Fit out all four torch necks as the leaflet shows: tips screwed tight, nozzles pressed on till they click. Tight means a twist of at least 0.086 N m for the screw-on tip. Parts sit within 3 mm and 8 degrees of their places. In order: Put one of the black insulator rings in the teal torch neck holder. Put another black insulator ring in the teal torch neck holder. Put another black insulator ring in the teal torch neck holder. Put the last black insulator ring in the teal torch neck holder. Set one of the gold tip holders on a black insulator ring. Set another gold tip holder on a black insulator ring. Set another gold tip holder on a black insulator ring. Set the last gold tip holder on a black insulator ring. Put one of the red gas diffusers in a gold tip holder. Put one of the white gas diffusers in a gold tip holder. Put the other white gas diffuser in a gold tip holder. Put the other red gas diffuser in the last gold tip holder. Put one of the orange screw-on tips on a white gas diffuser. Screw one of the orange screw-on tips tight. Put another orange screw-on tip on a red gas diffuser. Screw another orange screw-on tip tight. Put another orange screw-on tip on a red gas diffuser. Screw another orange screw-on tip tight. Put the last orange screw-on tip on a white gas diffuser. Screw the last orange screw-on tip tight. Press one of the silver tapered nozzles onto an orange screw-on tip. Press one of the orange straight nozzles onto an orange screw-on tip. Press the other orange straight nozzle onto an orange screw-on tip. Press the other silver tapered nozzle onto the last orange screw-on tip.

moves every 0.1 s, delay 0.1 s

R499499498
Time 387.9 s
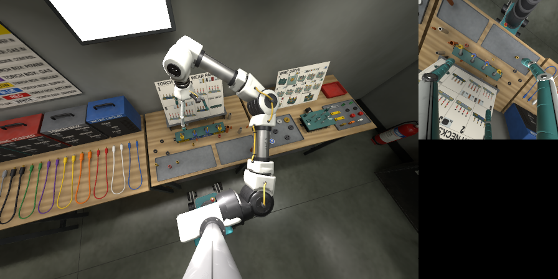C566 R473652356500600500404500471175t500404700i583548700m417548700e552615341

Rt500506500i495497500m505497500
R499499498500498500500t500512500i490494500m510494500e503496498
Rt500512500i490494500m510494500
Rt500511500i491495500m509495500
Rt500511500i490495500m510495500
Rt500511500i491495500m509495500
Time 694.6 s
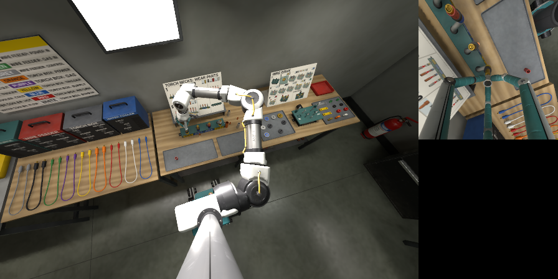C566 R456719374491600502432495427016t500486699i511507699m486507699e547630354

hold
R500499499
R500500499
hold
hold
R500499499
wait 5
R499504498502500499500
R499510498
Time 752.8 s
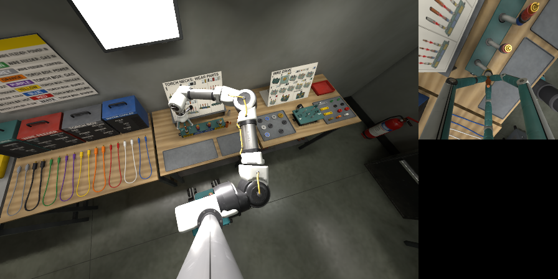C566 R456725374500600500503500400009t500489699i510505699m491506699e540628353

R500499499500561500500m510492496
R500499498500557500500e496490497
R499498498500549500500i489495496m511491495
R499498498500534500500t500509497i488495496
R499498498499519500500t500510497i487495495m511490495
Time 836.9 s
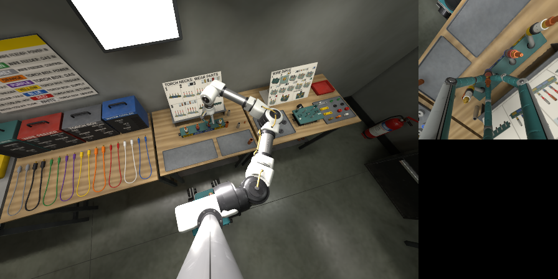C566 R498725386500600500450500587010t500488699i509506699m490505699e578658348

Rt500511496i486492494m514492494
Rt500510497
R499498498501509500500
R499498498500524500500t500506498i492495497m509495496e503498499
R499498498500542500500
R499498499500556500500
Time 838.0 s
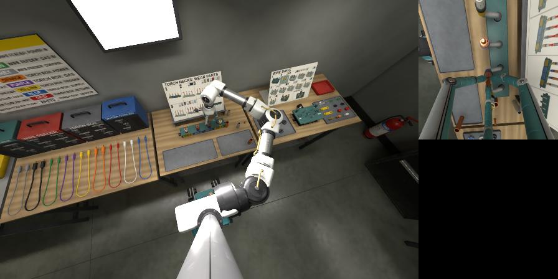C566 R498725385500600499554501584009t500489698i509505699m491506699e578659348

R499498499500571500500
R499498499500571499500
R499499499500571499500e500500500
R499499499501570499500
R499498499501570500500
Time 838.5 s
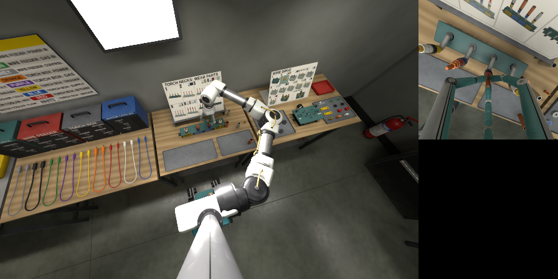C566 R498725385500600499599500488009t500489698i509506699m491506699e578659348

R499498499501570500500
R499499499500571500500
R499499499500571500500
R499499499500571500500
R499498499500571500500
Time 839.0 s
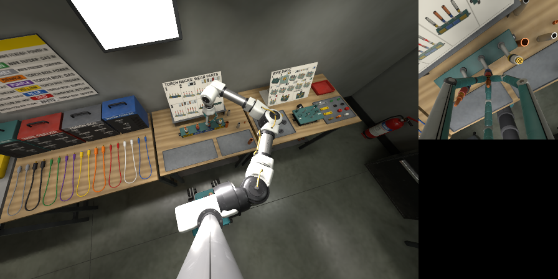C566 R498725386500600500550500414009t500489698i509506699m491506699e578661348

R499498499500571500500e502502499
R499499499500570500500
R499499499500570500500
R499499499500570500500
R499499499500571499500
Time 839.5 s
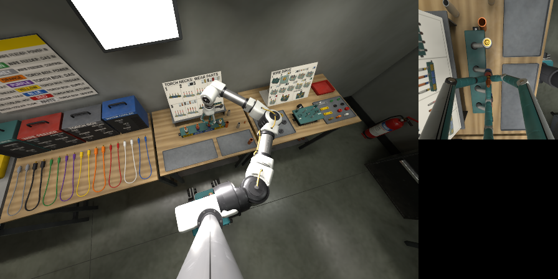C566 R498725386499600500444500417009t500489698i510506699m491506699e578662348

R499498499500571499500
R499498499500571500500e500500500
R499499499500567500500
R500499498500560500500
R499499498500547500500t500504499i492497498m506496498
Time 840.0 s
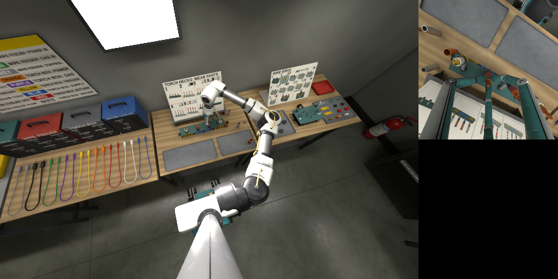C566 R498725386500600500400500492009t500489698i510505699m492506699e578662348

R499498499500529500500t500500499i500500501m501500500
R499498499500514500500t500499500i501501500m499500500
R499499498500505500500t500499500i501501500m499501500
R499499498t500498500i501501499m498501499
Rt500498500i502501500m498501500
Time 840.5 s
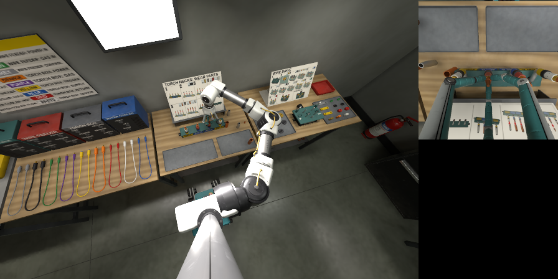C566 R498725386500600500404500527014t500486698i512506699m489507699e578663348

Rt500498500i502501500
Ri502501500m497501500
R500499499500498500500t500499501i502501500m497501500
R500499499500486500500t500499501i501501500
R500499499500471500500
R499499498500455500500
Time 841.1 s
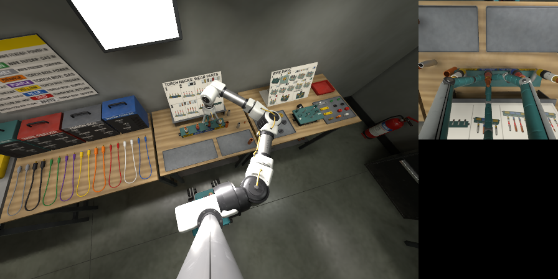C566 R498725386500600500402500519020t500484699i514508700m486509699e578663348

R499498498500445500500
R499498498501439500500
R499498499501437500500
R499499499501437500500
R500499499500437500500
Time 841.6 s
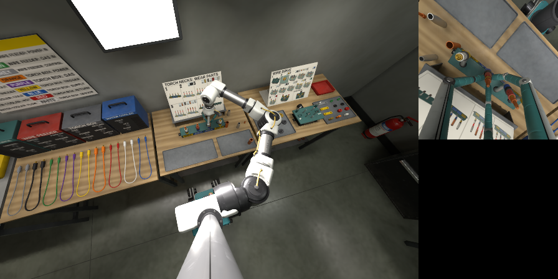C566 R498725386500600500418500442020t500484700i514508700m486509699e578662348

R500499499500437500500
R500499499500436500500
R499499499500436500500
R499499498500436500500e501495500
R499499498501437500500
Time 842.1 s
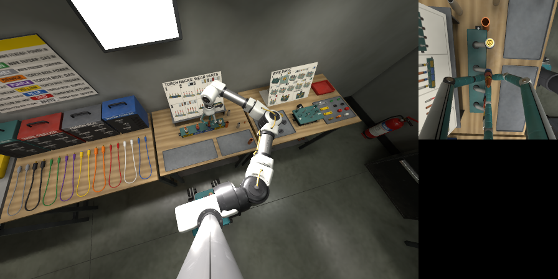C566 R498725386500600499506499400020t500484700i514508700m486509699e578661348

R499498498501437500500
R499498499501437500500
R499498499500436500500
R499499499500436500500
R500499498500438500500
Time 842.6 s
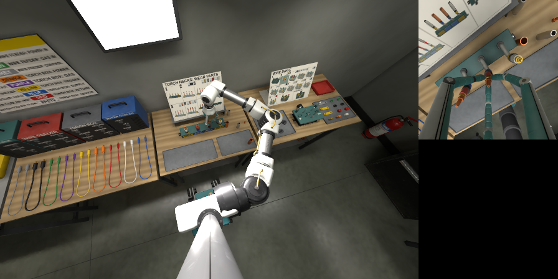C566 R498725386500600500577500437020t500484700i514508700m486509699e578660348

R500499498500443500500
R500499498500451500500t500503500i498499500m502498500
R499499499500466500500t500505500i496498500m504497500
R499499499500480500500t500505500i496498500
Rt500505500i496498500m504498500
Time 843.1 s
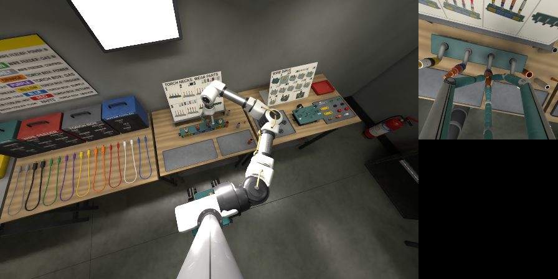C566 R498725386500600500600500503013t500487700i512507700m488507700e578660348

Rt500501500i496497500m501500500
Rt500504498i495497498m505497498
Rt500508497i490494496m511494496
Rt500512496i486492494m515492494
Rt500511496i487492494
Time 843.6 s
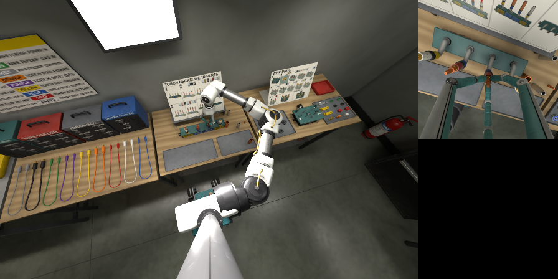C566 R498725386500600500600500507009t500489699i509506700m490506699e579660348

R499498499500507500500
R500498499500519500500
R500498498500534500500
R500498498501546500500
R499498499501554500500
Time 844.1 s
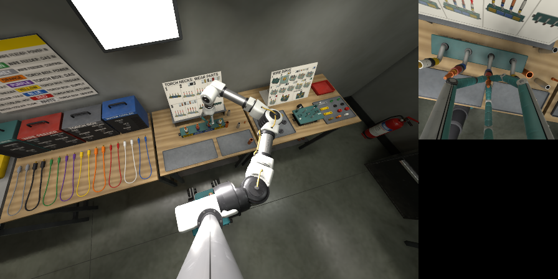C566 R498725385500600499599500483009t500490699i510505699m491507699e579660348

R499498499500557500500i486494494m511490494e500500500
R499498499500558500500
R499498499500558500500
R500498499500555500500i485495495
R500498499500549500500
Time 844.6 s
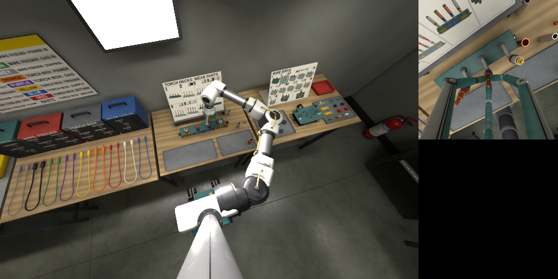C566 R498725386500600500555500416009t500490699i510504699m492507699e579660348

R500498499500538500500i484496494m510489495
R499498499500524499500
R499498498500512499500i484497494m509487495
hold
hold
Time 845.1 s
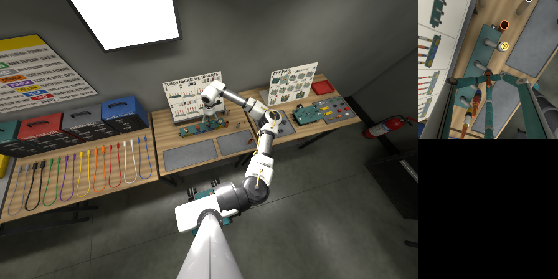C566 R498725386500600500515500401009t500490699i511504699m492507699e578661348

Ri483498494m508486495
hold
hold
hold
Ri483499494m508486495
hold
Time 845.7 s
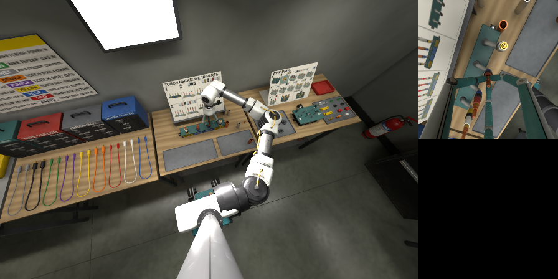C566 R498725385500600500514500401009t500490699i510505699m491506699e578661348

R499497498
hold
hold
R499497498500507500500t500516494i476494490m516482491
R499497498500515500500t500521491i469490485m523479486
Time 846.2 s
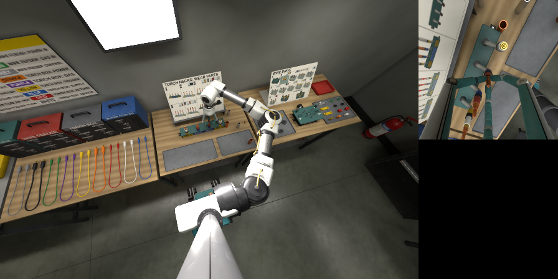C566 R498725385500600500513500401008t500490699i510505699m491505699e578661348

R499498498500523500500t500522491m524479486
R499497498500527500500i469490485
R499497498500529500500
R499497498500530500500
R499497498501531500500
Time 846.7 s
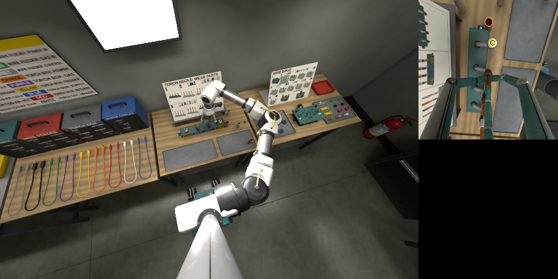C566 R498725385500600500472500404008t500490699i510505699m491506699e578662348

R499497498501531500500
R499497498500531500500e501497500
R499497498500530500500i467493485m521476486
R499497498500527500500i465495485
R500497497500524500500t501521491m518474487
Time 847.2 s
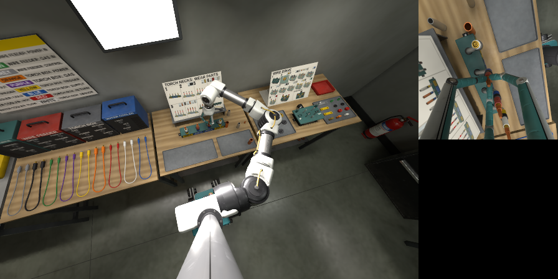C566 R498725385500600500438500422008t500490699i511502699m494507698e578661348

R499497497500517500500
R499497497500511500500t501521491i464497485m518473487
hold
Rt501522491i463498484m517472486
R499497498500501500500
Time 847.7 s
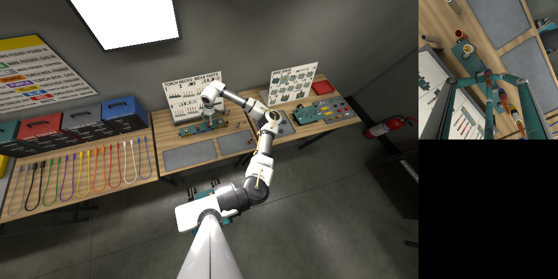C566 R498725385500600500426500433008t500490699i511502699m493507699e578661348

Rt501522491i463499484m517471486
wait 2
Rt501511496i483496494m511488494
Rt500500501i500500501m501500500
Rt500499500i500501500m499500500
Rt500499499i500502499m498500500
Rt500499499i500502499m497500500
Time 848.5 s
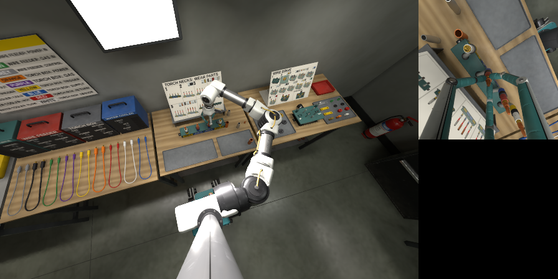C566 R498725385500600500426500433012t500487700i514502700m493508699e578661348

Rt500499500i501502500m497501500
Rt500495500i504505500m494502500
Rt500493500i503505500m494501500
Rt500496500m495500500
Ri500502500
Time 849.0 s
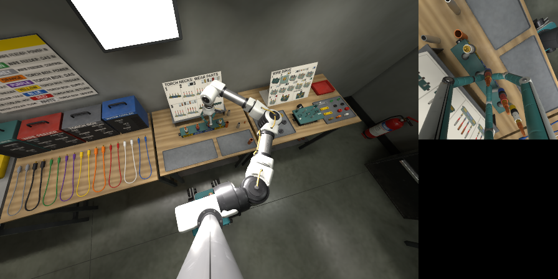C566 R498725385500600500426500433024t500480699i517508699m485510699e578661348

hold
hold
hold
hold
R500500499
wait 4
R499492498t500498500i503502500m497501500
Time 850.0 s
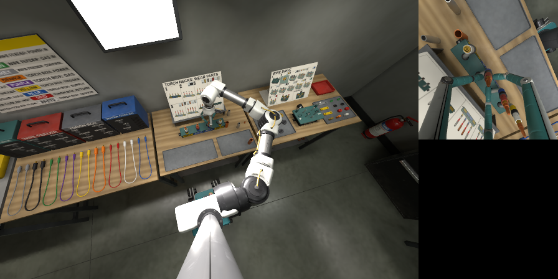C566 R498725386500600500426500433025t500480699i516509699m484509699e578661348

R500483498500499500500
R501469499500496500500
R505459500500491500500
R515456504500485500500
R529460507500479500500
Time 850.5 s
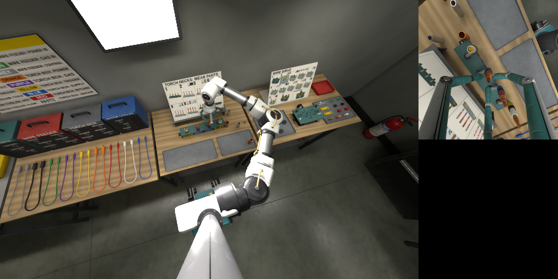C566 R500714386500600500432500427031t500479699i519511699m481511699e579656348

R544476512500473500500
R555492515500468500500
R560509517500464499500
R560519517500461499500
R558526516500458499500
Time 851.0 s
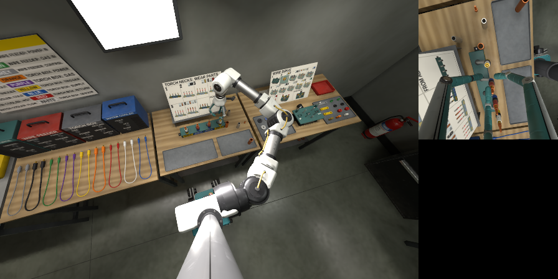C566 R519710392500600500466500406031t500479699i519511699m481511699e592655341

R557530515501457500500
R555533515501456500500
R555535515501456500500
R553537514500456500500
R553539514500457500500
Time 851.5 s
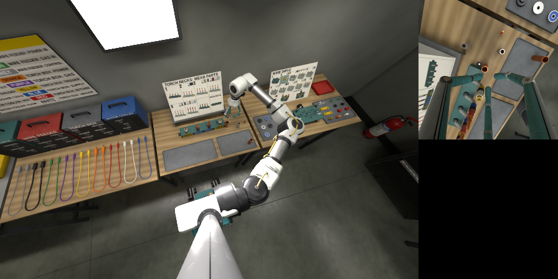C566 R543723399500600500527500404031t500478699i519511699m481511699e604659333

R551540514501458500500
R550541514501461500500
R548540513501464500500
R545539512501469500500
R540535510501475500500
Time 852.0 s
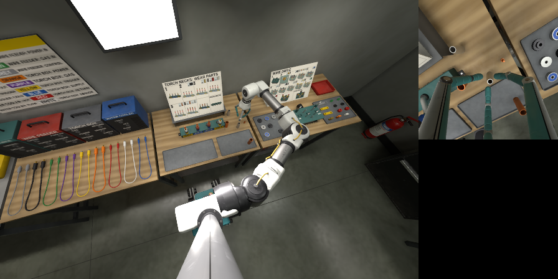C566 R564741405499600499575500434031t500478699i519511699m481511699e609663327

R533530508501481499500
R523522505501487499500
R514516503501492499500
R506508501501496500500
hold
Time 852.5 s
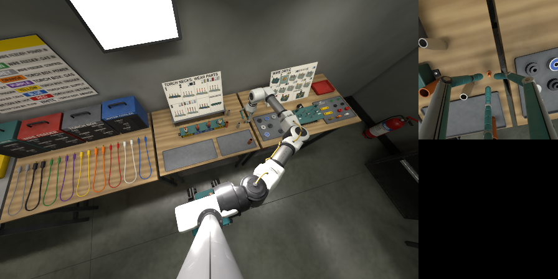C566 R575752408500600500588500453031t500478699i519511699m481511699e609666326

hold
hold
hold
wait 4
R499502499500512500500e498499502
R499505499500523500500
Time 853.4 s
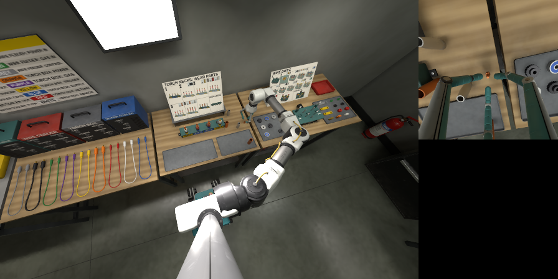C566 R576753408500600500588500453031t500478699i519511699m481511699e609666326

R499512499500530500500
R499517499500528500500
R499521498500519500500
R499522498
R499518498
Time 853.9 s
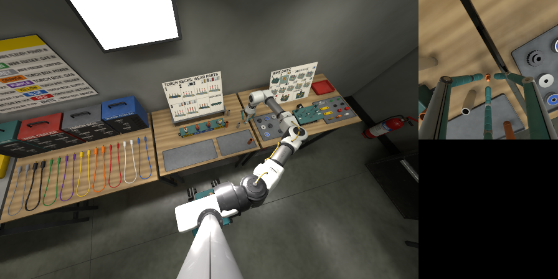C566 R576760408500600500567500426031t500478699i519511699m481511699e608668327

R499513499t500502500i498499500m502499500
R499507499t500504500i496498500m504498500
R499503499
Rt500504500i497498500m504498500
Rt500504500i497498500m503498500
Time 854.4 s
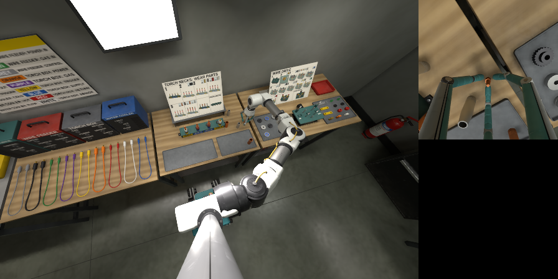C566 R576765408500600500566500425022t500483699i515509699m485508699e607670327

Rt500504500i497498500m503498500
Rt500504500i497498500m503498500
Rt500504500i497498500m503498500
Rt500504500i497498500m504498500
R499495498t500499500i497498500m500501500
